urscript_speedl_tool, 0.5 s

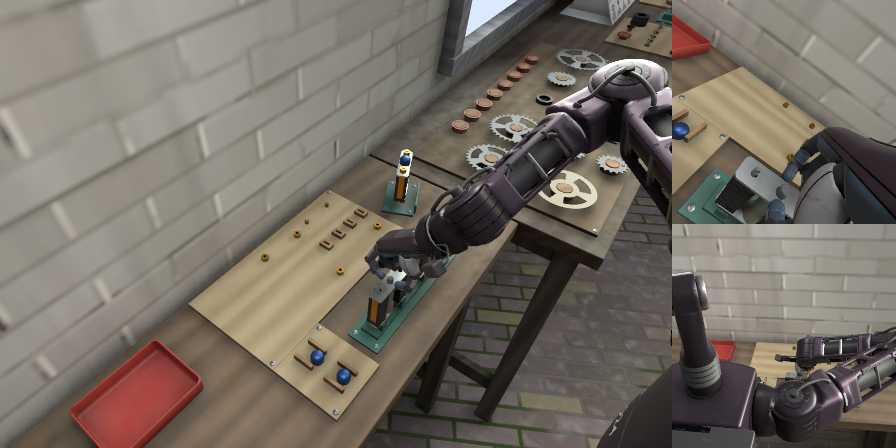R 88 582 459, -6 99 -13, -77 4 63, 11, tips 14 22 91, 15 54 91, 5 38 53, -8 35 48, -18 35 43. Base. Camera 1536, 0 70 71, 100 -1 0

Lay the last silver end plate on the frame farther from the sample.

speedl(in_tool([0.000, 0.000, 0.001, 0.00, 0.00, 0.00]), a=5)
rq_move(215)
set_thumb([-0.001, -0.011, 0.004])
set_index([-0.002, 0.015, 0.004])
set_middle([0.000, 0.000, 0.000])
set_ring([0.000, 0.000, 0.000])
set_little([0.000, 0.000, 0.000])
set_base([0.000, 0.000, 0.000])
